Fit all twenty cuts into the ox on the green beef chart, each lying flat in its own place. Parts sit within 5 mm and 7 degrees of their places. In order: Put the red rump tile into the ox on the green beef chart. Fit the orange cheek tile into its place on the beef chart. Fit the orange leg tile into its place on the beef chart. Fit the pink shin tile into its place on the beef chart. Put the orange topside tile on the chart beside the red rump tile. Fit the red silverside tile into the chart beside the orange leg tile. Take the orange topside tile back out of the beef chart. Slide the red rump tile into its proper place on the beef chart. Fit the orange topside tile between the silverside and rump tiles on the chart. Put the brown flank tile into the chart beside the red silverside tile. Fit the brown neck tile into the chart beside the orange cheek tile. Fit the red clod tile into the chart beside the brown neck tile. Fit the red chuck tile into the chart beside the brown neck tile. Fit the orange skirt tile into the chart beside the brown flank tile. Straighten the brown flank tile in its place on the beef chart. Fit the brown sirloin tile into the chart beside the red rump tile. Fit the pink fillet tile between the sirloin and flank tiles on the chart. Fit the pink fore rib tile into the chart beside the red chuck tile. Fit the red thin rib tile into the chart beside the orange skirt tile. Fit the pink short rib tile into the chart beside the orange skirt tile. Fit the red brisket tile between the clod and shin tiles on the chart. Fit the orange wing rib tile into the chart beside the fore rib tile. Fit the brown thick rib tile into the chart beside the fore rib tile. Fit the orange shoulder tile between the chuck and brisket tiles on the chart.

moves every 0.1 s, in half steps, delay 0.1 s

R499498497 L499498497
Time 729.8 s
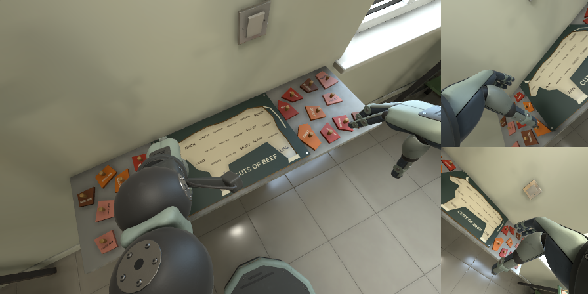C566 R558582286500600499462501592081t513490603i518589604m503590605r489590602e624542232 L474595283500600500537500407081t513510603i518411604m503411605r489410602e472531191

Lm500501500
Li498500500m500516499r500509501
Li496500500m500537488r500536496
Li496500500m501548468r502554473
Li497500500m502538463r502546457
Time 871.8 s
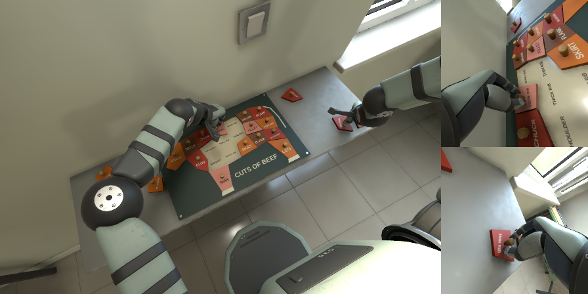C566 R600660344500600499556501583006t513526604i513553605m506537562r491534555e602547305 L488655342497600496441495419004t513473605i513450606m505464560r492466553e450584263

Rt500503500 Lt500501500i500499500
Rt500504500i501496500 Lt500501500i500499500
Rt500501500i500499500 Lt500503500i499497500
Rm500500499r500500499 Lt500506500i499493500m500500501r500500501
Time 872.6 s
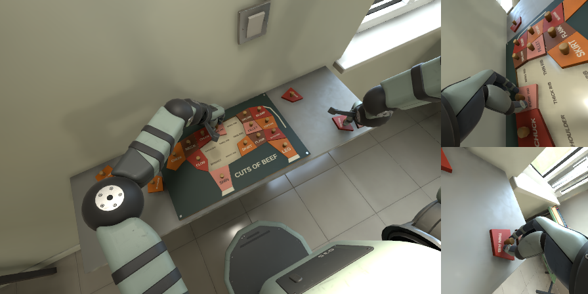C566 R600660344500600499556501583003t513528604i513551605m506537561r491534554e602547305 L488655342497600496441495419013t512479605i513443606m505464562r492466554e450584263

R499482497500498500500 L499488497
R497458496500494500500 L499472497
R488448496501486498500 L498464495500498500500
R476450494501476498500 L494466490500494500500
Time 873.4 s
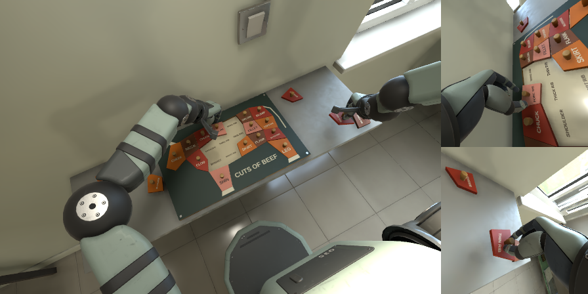C566 R589648343500600499527501596003t513528604i513551605m506537560r491534553e606539295 L483648338497600496451495413013t512479605i513442606m505463562r492466555e443579257

R392498490500444500500 L417498434501464498500e436506432
R390498490500444500500 L411500428500464500500e440504425
R390498490499444502500 L409498427500464500500e446502422
R392498490501444503500 L410496426500464500500e451504418
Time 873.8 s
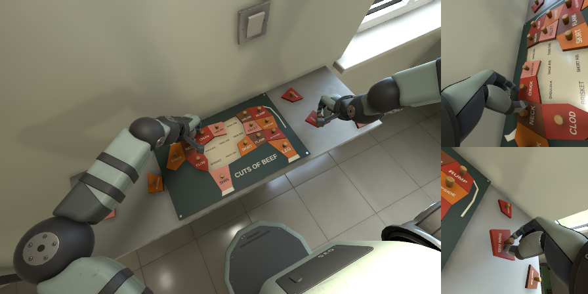C566 R566647341501600499486501599003t513528604i513551605m506537560r491534553e602540298 L465647325499600496475496403013t512479605i513442606m505463562r492466555e430580241

R395498490501444503500 L410498426500464500500
R395500490500444500500 L409498427502464501500
R394500491500444500500 L409498427502464501500
R392500490499444502500 L409498427500464500500
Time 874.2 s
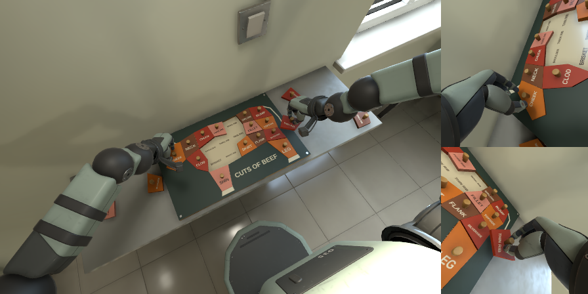C566 R544648340500600499448501585003t513528604i513551605m506537560r491534553e596543302 L446647310500600497501497400013t512479605i513442606m505463562r492466555e422581223

R395498490499444502500 L411498428500464500500
R395498490499444502500 L411498428502464501500e486518423
R400498492501444503500 L411498428502464501500e491522427
R405498491501446503500 L411498428500464500500e495522432
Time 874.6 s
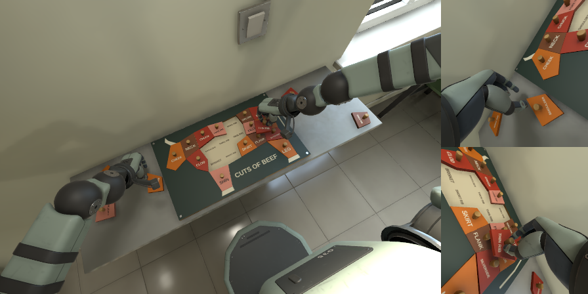C566 R521647338500600498418501558003t513528604i513551605m506537560r491534553e586547307 L427647296500600498528498404013t512479605i513442606m505463562r492466555e419584205

R422500493502450501500 L411498428500464500500
R442504494500454500500 L411498428501462503500
R463512497499464502500 L420498433501464503500
R483520498499478502500 L430500440501464503500
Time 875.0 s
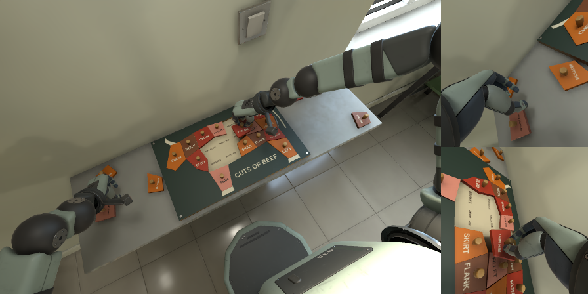C566 R505648337500600499403500526003t513528604i513551605m506537560r491534553e578553310 L407647281500600499552499415013t512479605i513442606m505463562r492466555e419588192

R496526500500490500500 L446508453500468500500
R502526501500496500500 L464514470500474500500
R503518499 L480518483499482502500
L493516492501490503500
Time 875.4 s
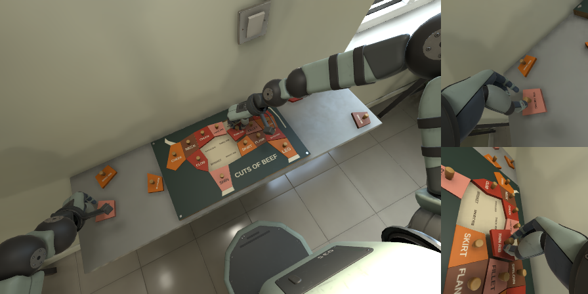C566 R504654337500600498402500518003t513528604i513551605m506537560r491534553e576556312 L396649272501600500569499428013t512479605i513442606m505463562r492466555e420590188

L502510496
L504504497
hold
hold
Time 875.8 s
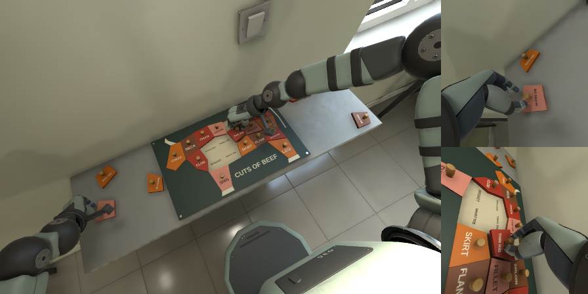C566 R504654337500600498402500518003t513528604i513551605m506537560r491534553e576556312 L396651272500600500571500430013t512479605i513442606m505463562r492466555e420590188

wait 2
R503500499
R504500500 L506496501
hold
R504498500
